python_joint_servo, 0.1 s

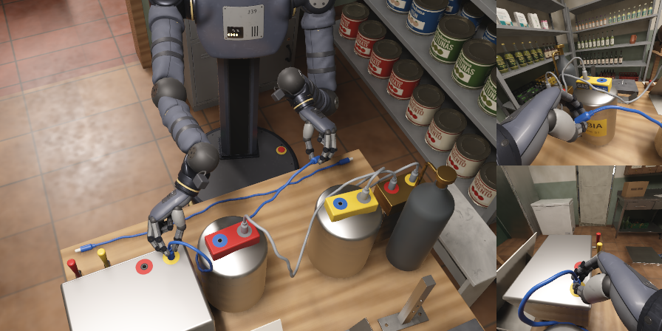R joints 76 2 -34 37 -10 -81 112, 821 -226 1067, 63 7 -77, 13 -99 1, 5, tips 15 41 122, 26 58 127, 7 64 126, -10 41 61, -22 40 55. L joints 32 6 -28 121 -30 -105 72, 567 163 1038, 59 -9 -81, -53 -79 -30, 12, tips 14 -32 124, 23 -59 125, 6 -59 125, -10 -43 56, -22 -42 51. Torso joints 686. Base. Camera 1424 -112 2165, -60 6 -80, 9 100 1
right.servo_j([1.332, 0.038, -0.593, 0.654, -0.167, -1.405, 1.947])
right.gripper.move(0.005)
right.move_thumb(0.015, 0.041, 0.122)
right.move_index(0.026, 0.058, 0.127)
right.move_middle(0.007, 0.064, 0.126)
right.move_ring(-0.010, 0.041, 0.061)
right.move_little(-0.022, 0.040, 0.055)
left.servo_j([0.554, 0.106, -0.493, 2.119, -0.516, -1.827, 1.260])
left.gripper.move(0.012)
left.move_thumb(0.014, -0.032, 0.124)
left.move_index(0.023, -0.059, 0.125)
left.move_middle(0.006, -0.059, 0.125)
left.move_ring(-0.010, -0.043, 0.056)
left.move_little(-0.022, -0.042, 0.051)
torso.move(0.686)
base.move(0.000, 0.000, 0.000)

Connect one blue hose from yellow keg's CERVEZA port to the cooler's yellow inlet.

right.servo_j([1.355, 0.014, -0.591, 0.550, -0.158, -1.360, 1.953])
right.gripper.move(0.000)
right.move_thumb(0.016, 0.042, 0.123)
right.move_index(0.023, 0.052, 0.124)
right.move_middle(0.006, 0.056, 0.124)
right.move_ring(-0.010, 0.041, 0.063)
right.move_little(-0.021, 0.040, 0.057)
left.servo_j([0.561, 0.099, -0.496, 2.090, -0.529, -1.811, 1.295])
left.gripper.move(0.000)
left.move_thumb(0.017, -0.059, 0.113)
left.move_index(0.021, -0.045, 0.119)
left.move_middle(0.005, -0.046, 0.118)
left.move_little(-0.021, -0.042, 0.051)
